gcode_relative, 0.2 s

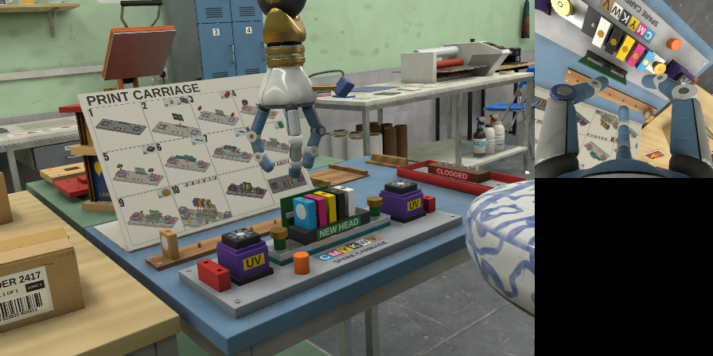R 444 223 126, -1 3 -100, -1 100 3, 56, tips 0 -34 147, 32 19 146, -32 18 146. Base. Camera -181 703 304, 80 -55 -24, -59 -81 -8

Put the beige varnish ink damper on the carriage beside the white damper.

G91 G1 X24.8 Y37.5 Z-0.4 A-0.4 B0.2 C0.2 S52.4
M100 (index) -1.7 -0.9 0.0
M100 (middle) 2.1 -1.0 0.0
